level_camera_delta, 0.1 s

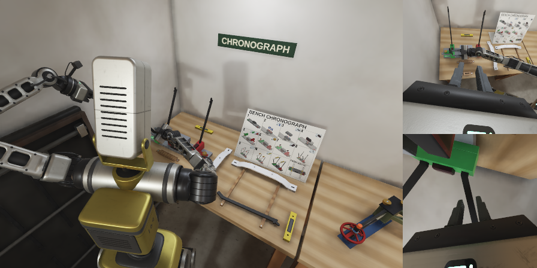R -300 758 1012, -68 33 65, -49 46 -74, 28. L -408 394 760, 57 64 51, 66 2 -75, 28. Base. Camera 886, -1 61 79, 100 1 0

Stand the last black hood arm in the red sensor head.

R524492477502498496500 L500500500
